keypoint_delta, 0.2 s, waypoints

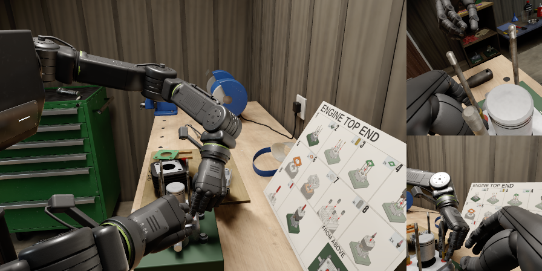R -73 287 399, -4 63 78, 87 -36 34, 11, tips 13 27 105, 18 51 105, 3 51 105, -10 52 102, -23 53 92. L -36 365 518, -38 92 -5, -8 2 100, 2, tips 13 -29 104, 14 -49 106, 5 -38 54, -9 -36 48, -18 -35 44. Base. Camera 462, -1 35 94, 100 4 0

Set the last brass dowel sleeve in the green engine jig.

R500500500500500500500500500i500501500m500500500r500500500l500500500 L500500500500500505501500496t500501500i500498500m500500500r500500500l500500500 B500500500
